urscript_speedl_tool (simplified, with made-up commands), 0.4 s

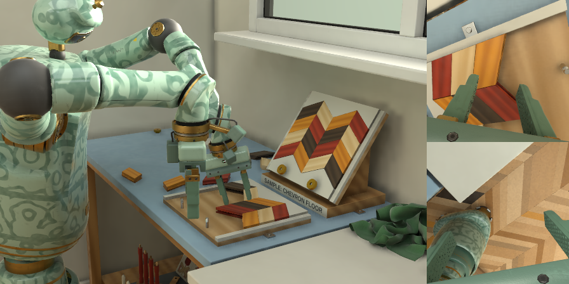R -40 413 1003, 0 100 0, 7 0 -100, 110. L 60 545 1339, 26 97 -1, -96 26 7, 48. Base. Camera 628, 0 29 96, 100 0 0

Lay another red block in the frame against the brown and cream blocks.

right: speedl(in_tool([0.000, 0.000, 0.000, 0.00, 0.00, 0.00]), a=5)
right: rq_move(0)
left: speedl(in_tool([0.000, 0.000, 0.000, 0.00, 0.00, 0.00]), a=5)
left: rq_move(144)
set_base([-0.066, 0.230, -0.290])
